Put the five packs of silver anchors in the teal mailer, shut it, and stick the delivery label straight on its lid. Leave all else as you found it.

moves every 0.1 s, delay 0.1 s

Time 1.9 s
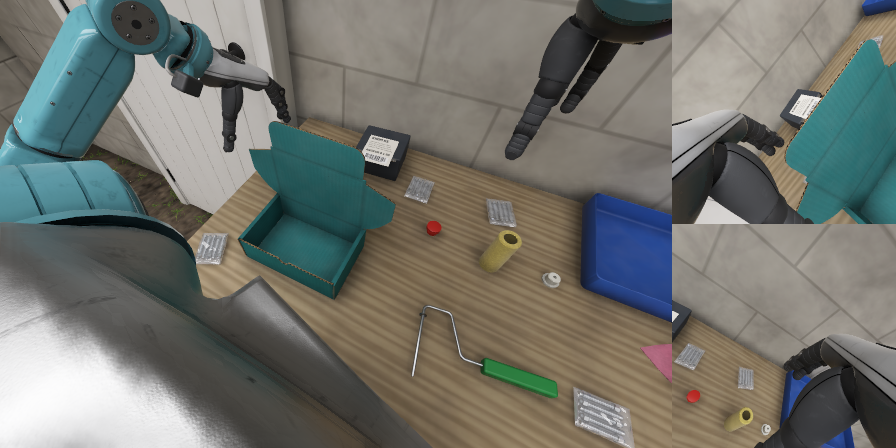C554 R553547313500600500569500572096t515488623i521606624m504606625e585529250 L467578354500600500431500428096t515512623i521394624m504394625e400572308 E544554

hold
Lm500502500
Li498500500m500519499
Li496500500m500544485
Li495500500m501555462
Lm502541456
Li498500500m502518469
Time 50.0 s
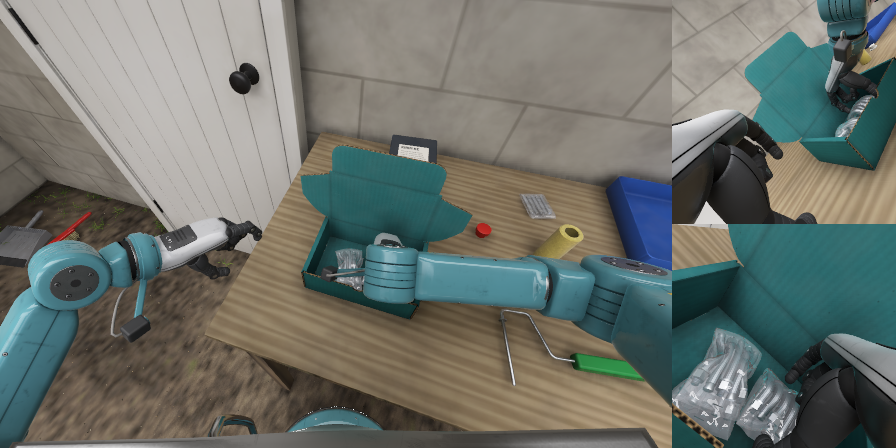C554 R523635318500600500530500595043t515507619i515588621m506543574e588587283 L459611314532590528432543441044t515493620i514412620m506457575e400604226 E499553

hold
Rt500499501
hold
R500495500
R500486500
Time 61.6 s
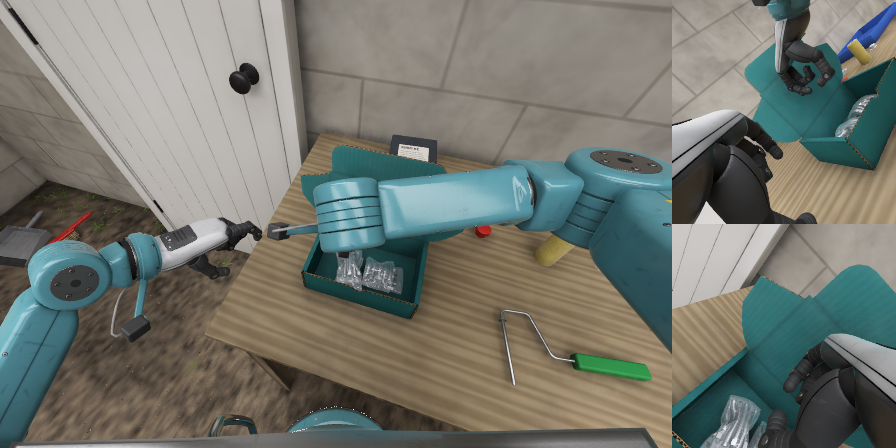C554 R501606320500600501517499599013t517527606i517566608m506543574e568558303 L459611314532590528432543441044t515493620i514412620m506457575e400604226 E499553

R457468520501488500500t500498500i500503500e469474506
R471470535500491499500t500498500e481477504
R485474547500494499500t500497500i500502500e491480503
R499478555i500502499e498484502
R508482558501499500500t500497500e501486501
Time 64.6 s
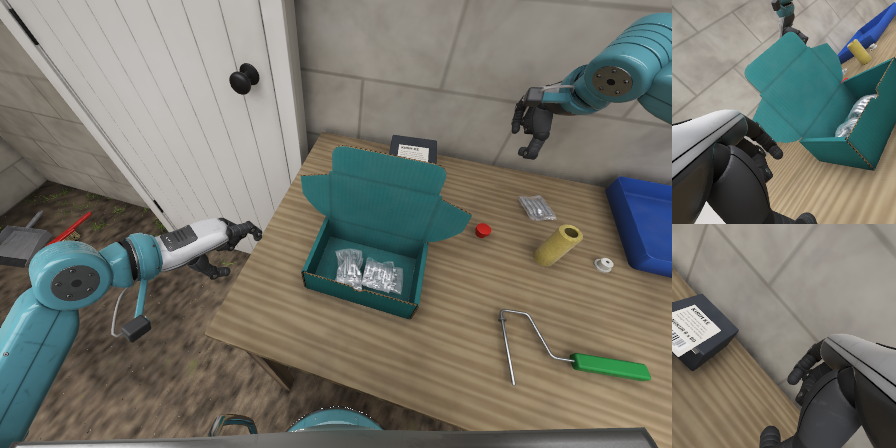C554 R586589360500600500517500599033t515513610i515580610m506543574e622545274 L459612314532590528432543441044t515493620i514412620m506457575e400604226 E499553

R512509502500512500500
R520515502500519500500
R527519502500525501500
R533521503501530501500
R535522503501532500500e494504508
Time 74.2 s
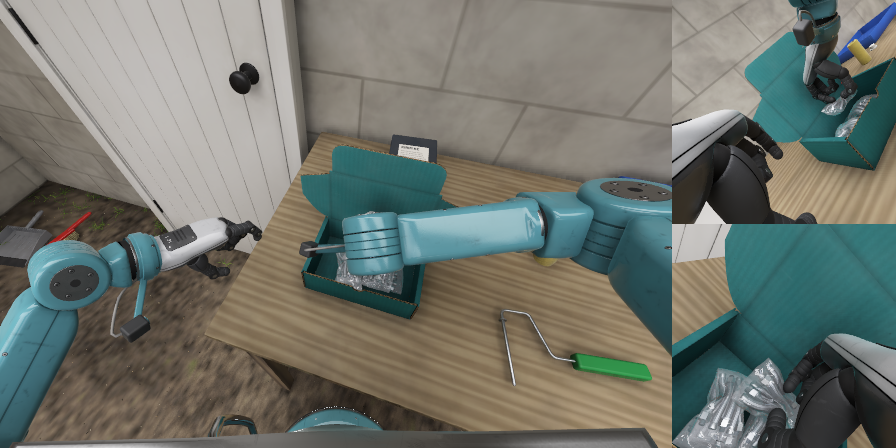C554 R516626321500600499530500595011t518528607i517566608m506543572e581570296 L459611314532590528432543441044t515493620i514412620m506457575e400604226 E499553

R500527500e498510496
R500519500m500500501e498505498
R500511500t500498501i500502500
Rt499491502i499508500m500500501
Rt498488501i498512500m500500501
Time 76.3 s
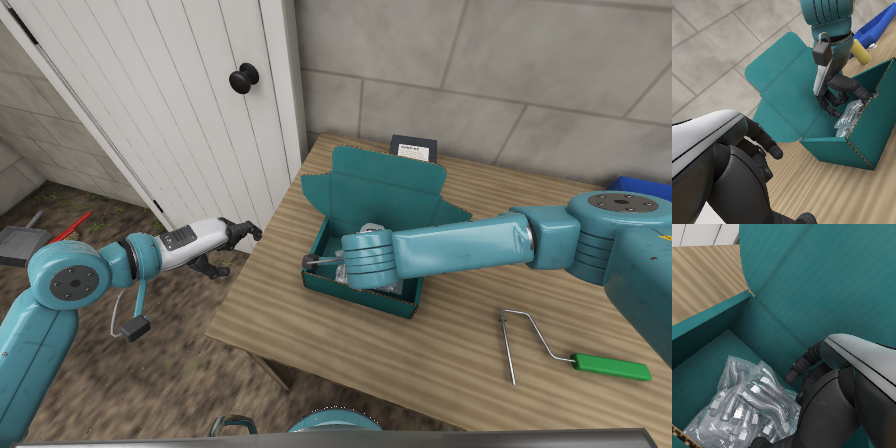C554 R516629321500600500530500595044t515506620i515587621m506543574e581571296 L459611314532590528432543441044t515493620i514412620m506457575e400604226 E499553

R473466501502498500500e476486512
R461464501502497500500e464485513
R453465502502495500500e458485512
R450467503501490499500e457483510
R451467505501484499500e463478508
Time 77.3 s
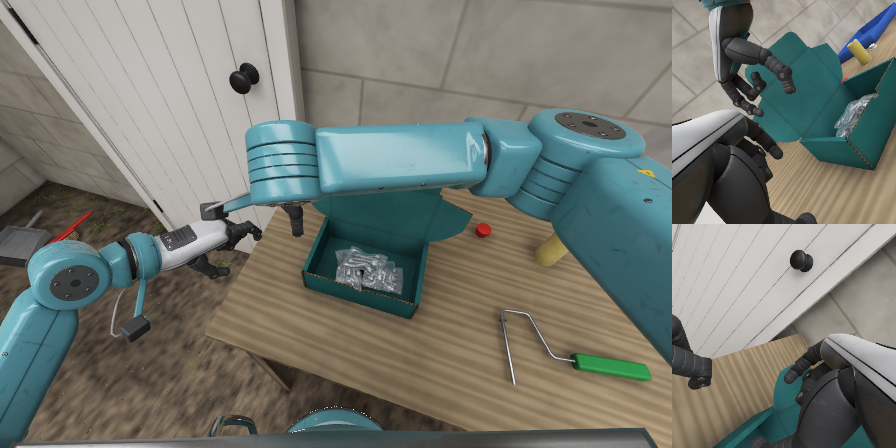C554 R485593326504600503487498599044t515506620i515587621m506543574e560551305 L459611314532590528432543441044t515493620i514412620m506457575e400604226 E499553

R534450509501490500500
R537454508501494501500
R543461509500496502500
R550474512500496502500
R555486515501496502500
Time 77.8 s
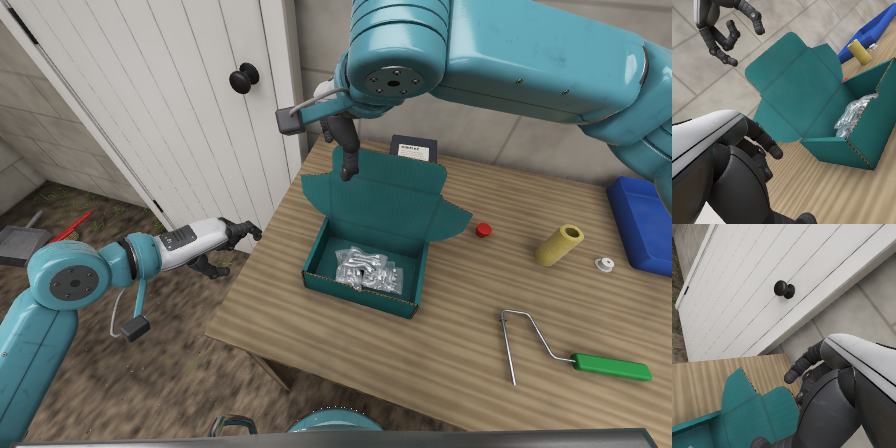C554 R504569331502600505470496595044t515506620i515587621m506543574e582539303 L459611314532590528432543441044t515493620i514412620m506457575e400604226 E499553

R554497516501496502500e551504475
R548502515501497502500
R535503511501498502500
R523503508501499501500
R511502504
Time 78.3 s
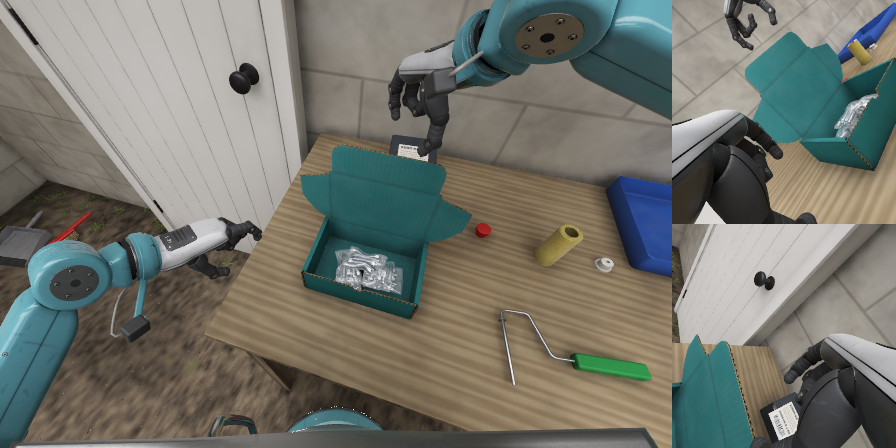C554 R529566339497600507464492593044t515506620i515587621m506543574e607542290 L459611314532590528432543441044t515493620i514412620m506457575e400604226 E499553

hold
hold
R500500500
hold
B498502495
B493508483
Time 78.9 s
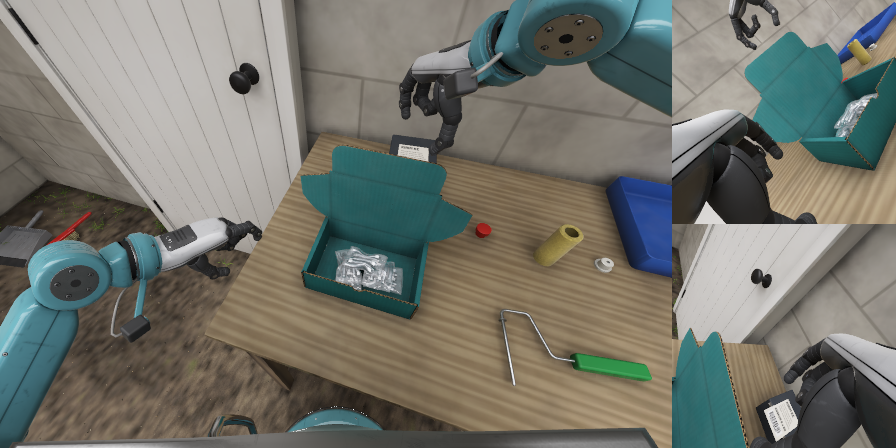C554 R531566339497600507463492593044t515506620i515587621m506543574e608542288 L459611314532590528432543441044t515493620i514412620m506457575e400604226 E499553

B487516466
B481523450
B477527440
B476529436
B477529438
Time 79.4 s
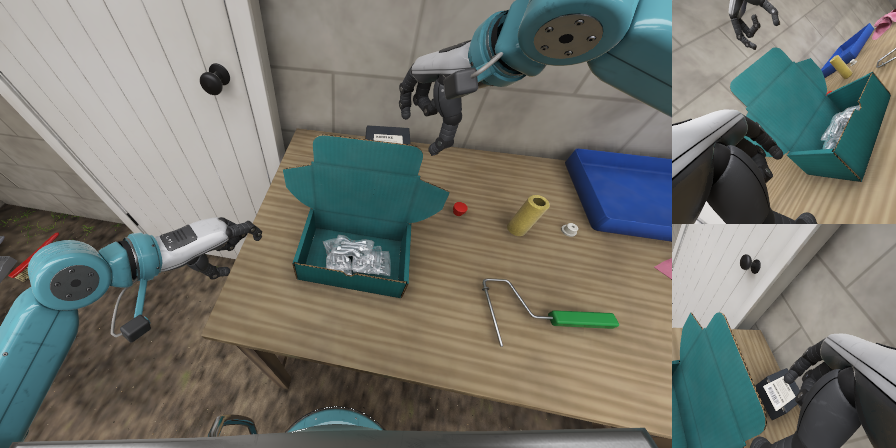C554 R531566339497600507464492593044t515506620i515587621m506543574e608542285 L459611314532590528432543441044t515493620i514412620m506457575e399604227 E499553

B480526445
B484519458
B491511475
hold
hold
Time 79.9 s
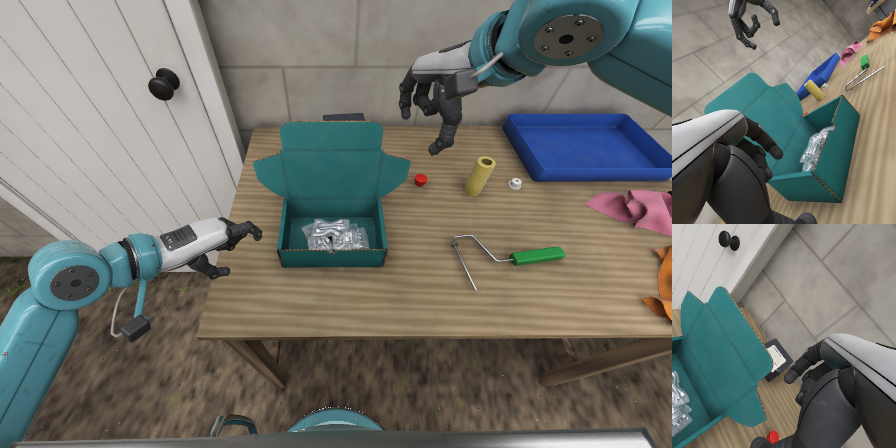C554 R531566339497600507464492593044t515506620i515587621m506543574e608542290 L459611314532590528432543441044t515493620i514412620m506457575e400604227 E499553

hold
hold
hold
hold
hold
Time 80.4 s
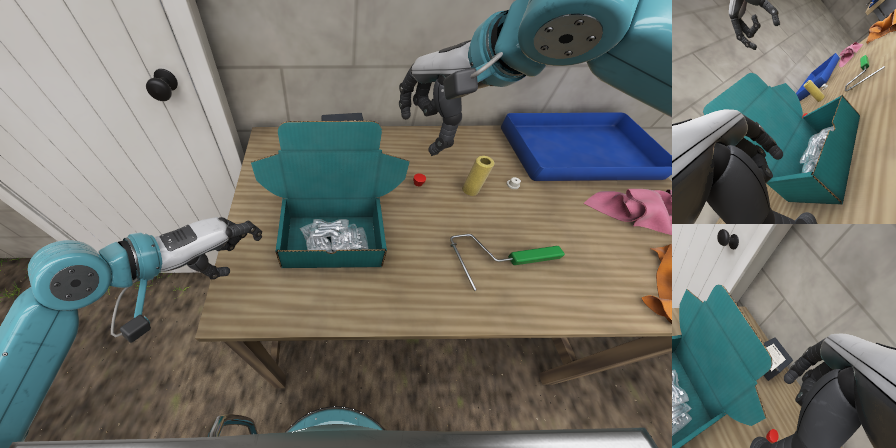C554 R531566339497600507464492593044t515506620i515587621m506543574e608542289 L459611314532590528432543441044t515493620i514412620m506457575e400604226 E499553

Ri500501500m500500501
Rt500497501i501504502m500501508
Rt500491503i503507504m499506527
Rt500486503i505515503m498532545
Rt500486502i505514501m499554541
Rt502491500i502508499m500549522
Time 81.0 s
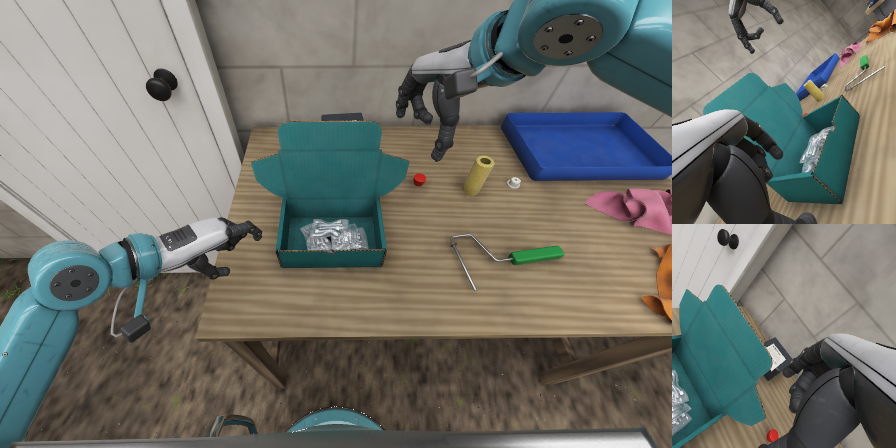C554 R531566339497600507464492593079t515493624i520604625m505571620e608542289 L459611314532590528432543441044t515493620i514412620m506457575e400604226 E499553

Rt500495499i501502499m499529505
Rm499516500
hold
hold
hold
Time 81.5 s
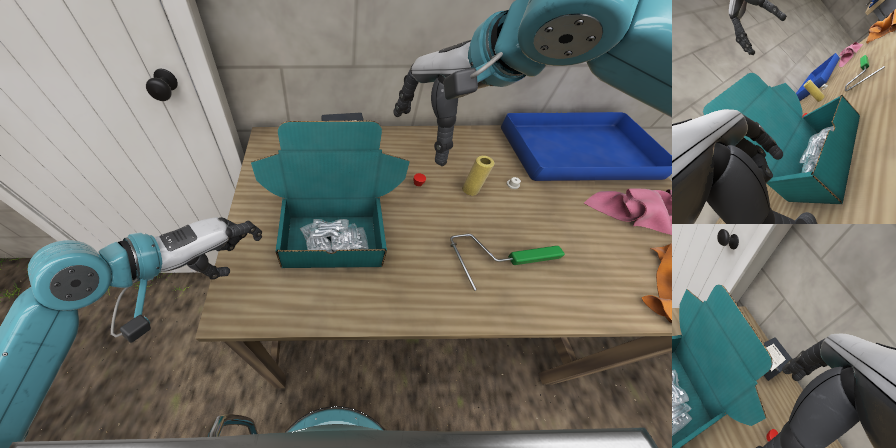C554 R531566339497600507464492593096t516488623i521601626m504606626e608542289 L459611314532590528432543441044t515493620i514412620m506457575e400604226 E499553

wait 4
R494500505503503501500t500506502i501499500m500497500 L497498509500497498500
R486500511506507502500t500509502i501495500m500493500 L494495519501493497500
R475501520511512503500t500514502i500492500m500489500 L491488532502487495500
R466501526514515504500t500513501m500488500 L489482542504482494500
R462500528516517504500t499510500i500497498m500488500 L487482551505478493500
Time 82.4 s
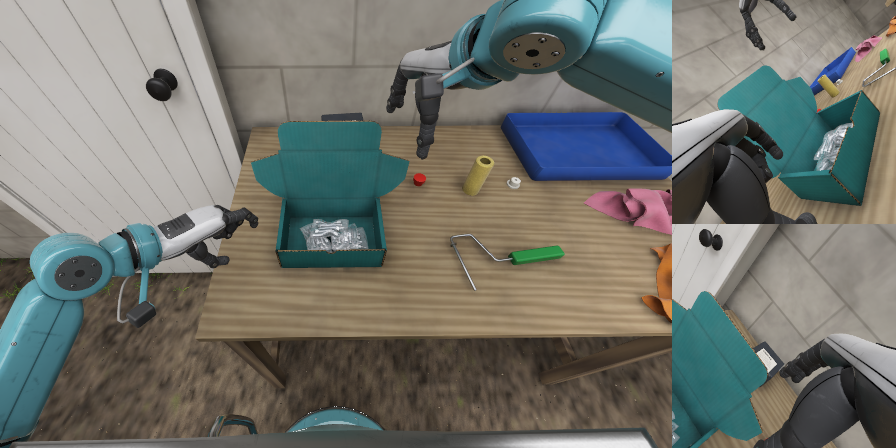C554 R524566346496598519476481595080t516499625i521593627m504597625e598544295 L457608324533588534443547433044t515493620i514412620m506457575e405606232 E499553

R463501527516517503500t499508500i500495499m500488500 L486486556506476493500e538514527
R471501521514513501500t500508499i500491499m500488500 L486488558507476493500e543512529
R481501514510509500500t500509500i500490500m500488500 L486487558508477493500e543508532
R491500508t500509500i500489500m500488500 L488487555508479494500e532502532
Rt500510500i500488500m500495500 L490489549507482494500e518496529
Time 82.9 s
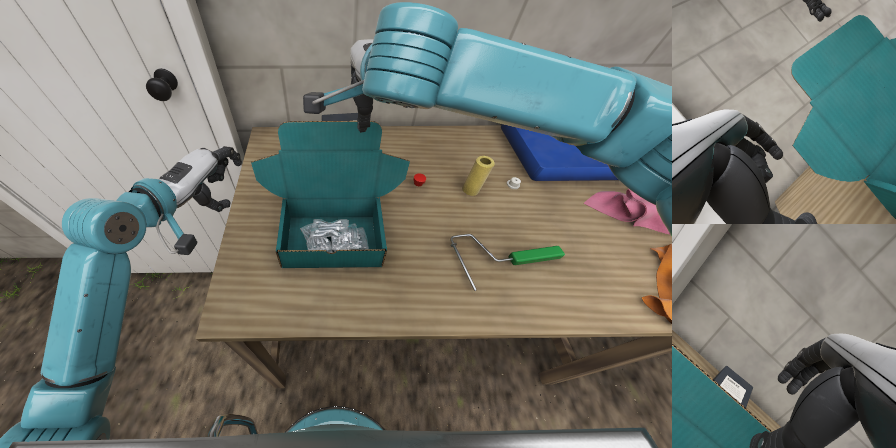C554 R510566357499592539497461592055t515511625i521583625m504580626e583546302 L450601351527580553476559423044t515493620i514412620m506457575e420611245 E499553

Ri500495500m500496500 L492492538506486496500e506494522
Rt500503500i500495500 L494495525504491497500e501495514
L496498512e500498506
Rt500504499i500494499m500497499 Le501499501
Rt500502500i500499500m500499500 L500501500501499500500
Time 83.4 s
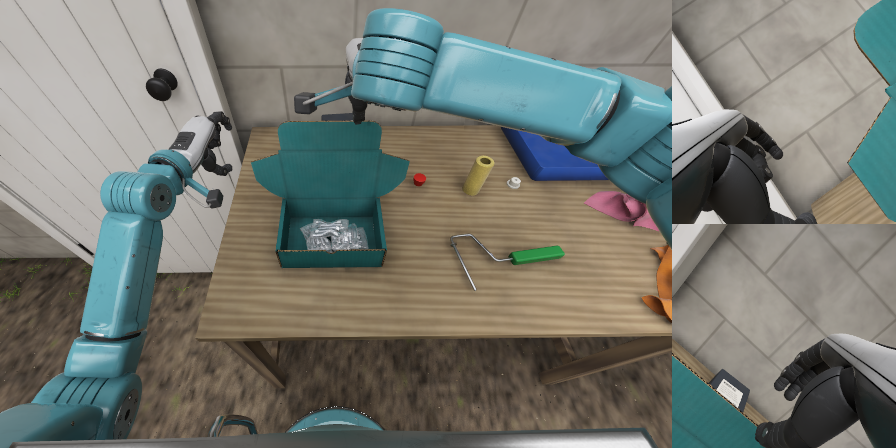C554 R509566358500591541498459591037t515520625i521572626m504572626e581546302 L446597368521574564497566425044t515493620i514412620m506457575e424608255 E499553

Rt500501500i500501500
Rm500501500
hold
L500500500
hold
L499500500
hold
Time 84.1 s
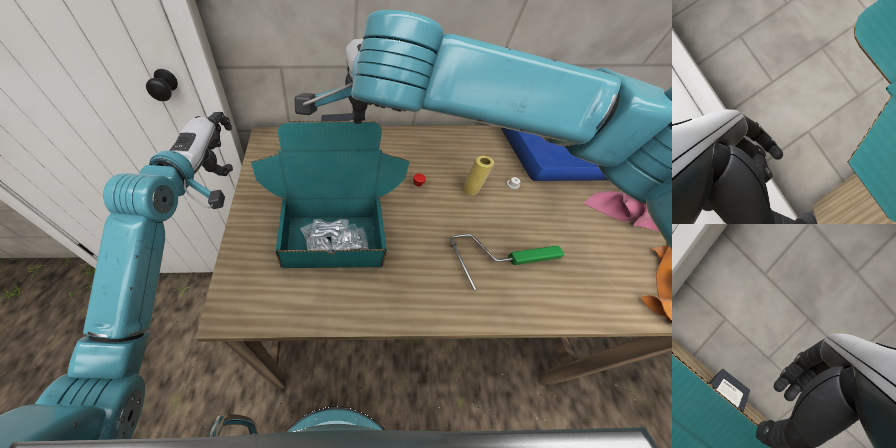C554 R509566358500591541498459591035t515522625i521572625m504572625e581546302 L446597368520573565497567426044t515493620i514412620m506457575e425609255 E499553

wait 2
Lt500501500i501500501
Lt501505502i502495503m500499511
Lt503511504i504489505m499490532
Lt500514503i505486503m498462546
Lt500513501i505489500m498440537
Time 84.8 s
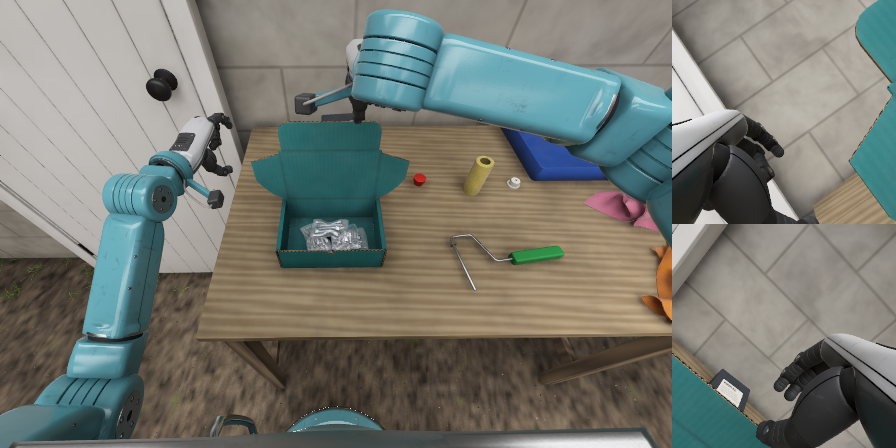C554 R509566358500591541498459591035t515522625i521572625m504572625e581546302 L446597368520573565497567426052t516499622i516406624m506456588e425609255 E499553

Lt500508500i503494499m499448518
Lt499504499m500474502
Lm500490499
hold
R500503500i500499500m500499500 L502499500t500495501i500509501m500506500
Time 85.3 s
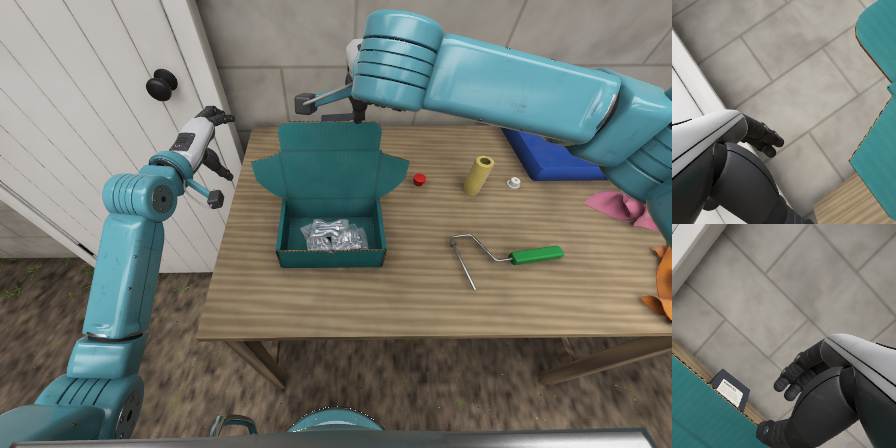C554 R509566358500591541498459591035t515522625i521572625m504572625e581546302 L445597368520573565497567426096t515512623i521394624m504395625e425609255 E499553

R500510500 L506499499t500492501m500506500e497500500
R500517500t500503500i500498500 L509499498t500487501i500512501m500510500e497500500
R500521500t500507499i500496500m500499500 L508500498t500493500m500511500e498500499
R500521500t500503500i500499500 L507500498t500494500i500506500m500505500e499500499
R500519501t500499500m500499500 Lt500495500m500505500e499500500
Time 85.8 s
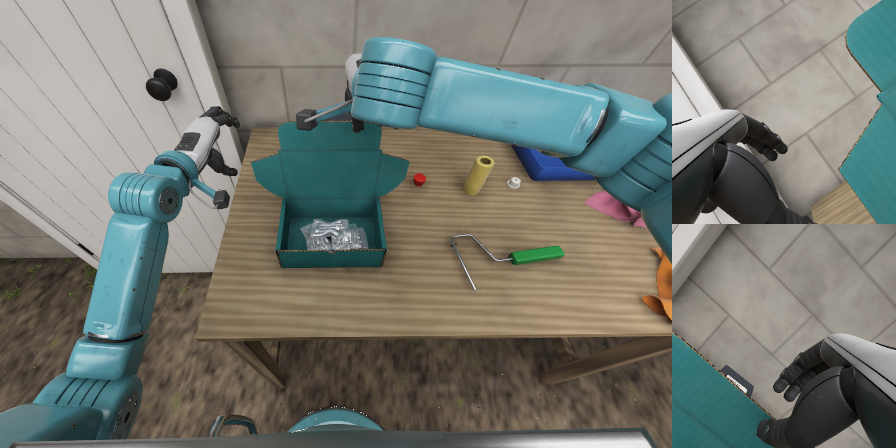C554 R509572358500591540498460591030t515525625i521570625m504571625e582549302 L448597368520573565497567426079t515500624i521407625m504405625e425609255 E499553

R500512501t500504500i500495500m500495500 Lt500492501i500503500m500501500
R500505500 Lt500498500i500501500m500502500
Ri500494500m500495500 Lm500502500
Rt500504500i500494500m500495500
Rt500503500i500494500m500495500 Lm500501500
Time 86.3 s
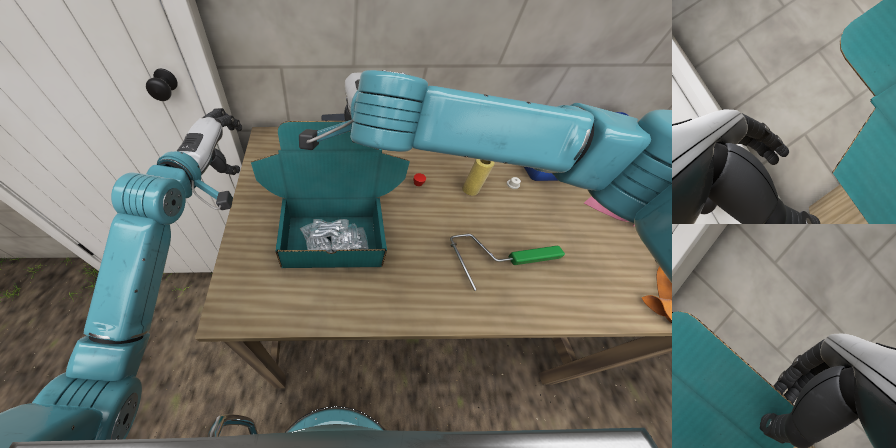C554 R509578358500591541498459591019t515530624i521563626m504565625e582552301 L449597368520573565497567426070t515496624i521411625m504410625e424609254 E499553

Rt500503500i500494500m500495500
Rt500504500i500494500m500495500
Rt500504500i500494500m500495500
Rt500504500i500494500m500495500
Rt500504500i500495499m500495500
